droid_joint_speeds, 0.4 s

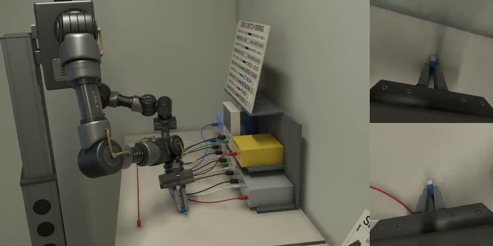R joints -2 27 -35 102 -3 -97 125, 338 -332 815, 3 -42 -91, -100 -7 0, 13. L joints 12 22 -25 80 3 -87 97, 480 387 815, 8 41 -91, 98 -20 0, 13. Torso joints 926. Base. Camera -5 -1502 1486, 29 91 -29, 95 -31 -5

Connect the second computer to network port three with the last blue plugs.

[0.00, 0.00, 0.01, 0.10, 0.00, -0.09, -0.01, 1.00, -0.01, 0.01, 0.00, 0.11, 0.01, -0.10, 0.00, 1.00, 0.000, 0.000, 0.000, 0.000]
